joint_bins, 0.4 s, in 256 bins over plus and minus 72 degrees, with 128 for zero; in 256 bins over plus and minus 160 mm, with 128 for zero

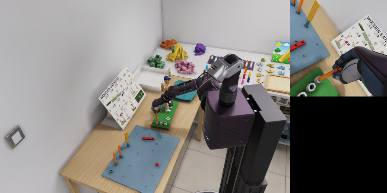R joints -44 57 22 88 70 -24 -10, 301 -523 134, 5 -5 -100, 99 -16 6, 3, tips 12 31 104, 20 47 105, 4 46 105, -9 36 47, -18 35 43. Torso joints 792. Base. Camera 392 758 1335, -1 -77 -63, -99 8 -8

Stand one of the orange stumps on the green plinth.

130 128 125 126 129 129 126 0 127 119 131 129 134 131 128 133 131 128 128 128 128 128 128 128 128 128 128
